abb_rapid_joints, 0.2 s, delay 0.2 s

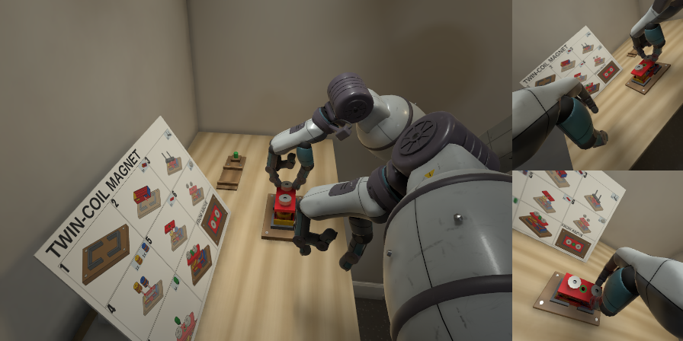R joints 32 27 -15 122 19 -92 26, 635 -218 92, 1 1 -100, 100 0 1, 12, tips 21 36 153, 23 81 154, 9 55 80. L joints 81 47 -81 137 35 -87 77, 520 59 153, 1 0 -100, -98 18 -1, 29, tips 22 -24 154, 22 -92 155, 9 -54 92. Torso joints 525. Base. Camera 523 478 570, 22 -81 -54, -96 -27 0
T_ROB_R: MoveAbsJ [31.6,27.4,-14.7,121.8,19.2,-91.8,26.1], vmax, fine, tool0;
T_ROB_R: g_MoveTo 11.8;
T_ROB_R: Set_thumb [21.2,36.0,152.5];
T_ROB_R: Set_index [23.4,80.9,153.8];
T_ROB_R: Set_middle [9.0,55.4,80.0];
T_ROB_L: MoveAbsJ [81.4,47.3,-81.4,137.3,35.1,-86.9,76.8], vmax, fine, tool0;
T_ROB_L: g_MoveTo 28.8;
T_ROB_L: Set_thumb [21.8,-23.7,153.5];
T_ROB_L: Set_index [21.7,-91.8,154.8];
T_ROB_L: Set_middle [8.7,-54.1,92.4];
Set_torso [525.3];
Set_base [0.0,0.0,0.0];

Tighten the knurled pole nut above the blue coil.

T_ROB_R: MoveAbsJ [34.7,15.5,-19.1,119.2,-13.3,-112.6,53.6], vmax, fine, tool0;
T_ROB_R: g_MoveTo 0.0;
T_ROB_R: Set_thumb [22.5,43.6,150.8];
T_ROB_R: Set_index [24.0,75.3,152.4];
T_ROB_R: Set_middle [9.0,55.8,78.8];
T_ROB_L: MoveAbsJ [81.4,47.2,-81.5,137.3,35.0,-87.0,76.9], vmax, fine, tool0;
T_ROB_L: g_MoveTo 29.4;
T_ROB_L: Set_thumb [21.9,-23.6,153.5];
T_ROB_L: Set_index [21.5,-91.4,154.8];
T_ROB_L: Set_middle [8.6,-54.7,91.9];
